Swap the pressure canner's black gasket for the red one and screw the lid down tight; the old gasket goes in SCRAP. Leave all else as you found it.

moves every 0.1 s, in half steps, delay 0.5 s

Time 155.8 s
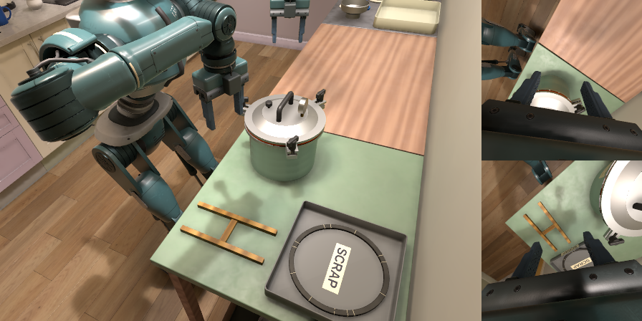C545 R487611395500600500574500567071e435561341 L531610493500600500600500493069e508566564

done
